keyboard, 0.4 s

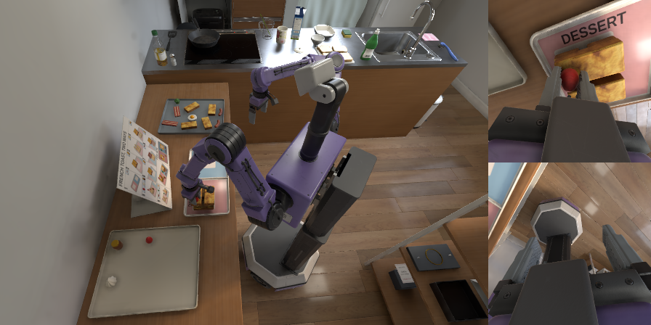R 85 766 862, 0 100 0, 57 0 82, 94. L -204 965 503, 0 100 0, 44 0 90, 26. Base. Camera 1044, 2 80 60, 100 -2 0

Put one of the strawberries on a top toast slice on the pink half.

L> f1 x2
